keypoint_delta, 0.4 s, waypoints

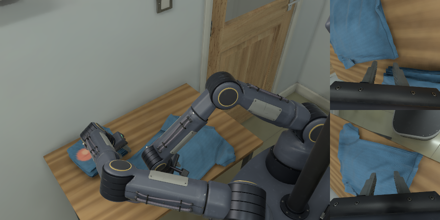R 15 999 700, 31 87 38, -35 48 -80, 40. L -195 1007 802, 37 87 32, -81 47 -35, 36. Base. Camera 1105, -2 69 72, 100 2 0

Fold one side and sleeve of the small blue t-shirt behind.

R542462613459532473490506454 L528470529450507485469536449 B500500500
